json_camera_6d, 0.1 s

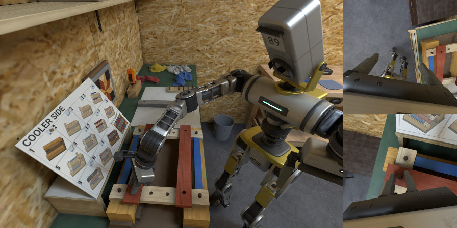R -137 259 614, -38 83 42, -39 -55 74, 26. L 293 167 352, 2 80 60, -86 -30 42, 110. Base. Camera 737, -1 -80 -60
{"right": {"position": [-0.137, 0.259, 0.614], "rotation": [-0.841, -0.120, -0.528, -0.387, -0.549, 0.741], "gripper": 0.026}, "left": {"position": [0.293, 0.167, 0.352], "rotation": [-0.514, 0.518, -0.683, -0.858, -0.295, 0.421], "gripper": 0.110}, "base": [0.000, 0.000, 0.000]}

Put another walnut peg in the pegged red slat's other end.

{"right": {"position": [-0.137, 0.246, 0.604], "rotation": [-0.841, -0.120, -0.527, -0.387, -0.549, 0.741], "gripper": 0.026}, "left": {"position": [0.293, 0.167, 0.352], "rotation": [-0.514, 0.518, -0.683, -0.858, -0.295, 0.421], "gripper": 0.110}, "base": [0.000, 0.000, 0.000]}
